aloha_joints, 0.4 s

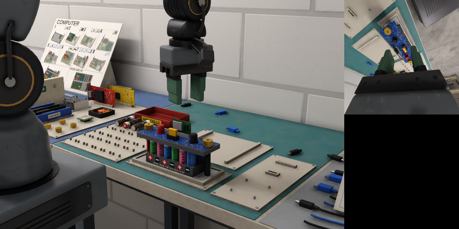R joints 18 11 122 0 48 96, 408 -116 989, 0 0 -100, -91 41 1, 42. Torso joints 515. Base. Camera -319 -603 1213, 78 56 -29, 58 -81 -1
[0.321, 0.193, 2.124, 0.001, 0.830, 1.676, 0.45, 0.515, 0.000, 0.000, 0.000]

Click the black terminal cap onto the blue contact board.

[0.332, 0.120, 2.160, 0.000, 0.871, 1.665, 0.64, 0.515, 0.000, 0.000, 0.000]
